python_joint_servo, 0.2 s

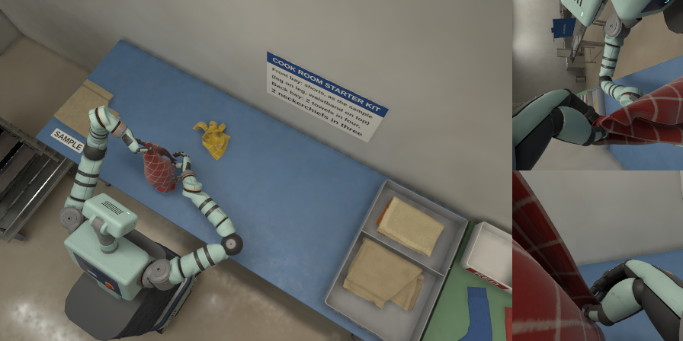R joints 99 63 -63 115 61 -33 128, 586 29 164, -4 93 -38, 100 6 4, 13, tips 13 25 104, 18 51 105, 3 51 105. L joints 127 39 -19 67 151 -129 -15, 522 31 412, 51 -35 -79, 57 82 0, 0, tips 11 -36 104, 18 -40 105, 3 -37 105. Torso joints 88. Base. Camera 261 -645 1707, 28 20 -94, 52 -86 -2
right.servo_j([1.733, 1.108, -1.102, 2.001, 1.068, -0.581, 2.232])
right.gripper.move(0.013)
right.move_thumb(0.013, 0.025, 0.104)
right.move_index(0.018, 0.051, 0.105)
right.move_middle(0.003, 0.051, 0.105)
left.servo_j([2.223, 0.687, -0.334, 1.165, 2.632, -2.259, -0.258])
left.gripper.move(0.000)
left.move_thumb(0.011, -0.036, 0.104)
left.move_index(0.018, -0.040, 0.105)
left.move_middle(0.003, -0.037, 0.105)
torso.move(0.088)
base.move(0.000, 0.000, 0.000)

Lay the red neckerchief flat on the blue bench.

right.servo_j([1.733, 1.107, -1.100, 2.003, 1.068, -0.585, 2.236])
right.gripper.move(0.006)
right.move_thumb(0.012, 0.029, 0.104)
right.move_index(0.018, 0.047, 0.105)
right.move_middle(0.003, 0.046, 0.105)
left.servo_j([2.224, 0.687, -0.334, 1.164, 2.633, -2.260, -0.258])
left.move_thumb(0.017, -0.069, 0.083)
left.move_index(0.014, -0.016, 0.090)
left.move_middle(0.005, -0.026, 0.098)
